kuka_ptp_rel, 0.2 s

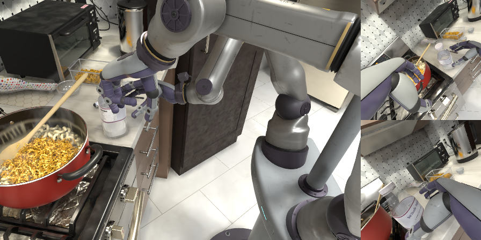R joints -27 28 127 48 -61 36, 565 -136 99, 83 44 -35, 48 -88 5, 103, tips 17 -9 137, 28 111 138, 5 111 138, -17 112 134. L joints -33 17 82 -24 56 11, 512 92 248, -1 0 -100, -91 42 1, 56, tips 17 -15 137, 26 -87 138, 6 -87 138, -11 -31 88. Camera 432 522 579, -3 -77 -64, -100 0 6

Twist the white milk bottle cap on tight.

R: PTP_REL {A1 -0.81, A2 -5.26, A3 4.83, A4 1.03, A5 0.02, A6 -0.64}
R: GRIP(103.5)
L: GRIP(56.9)
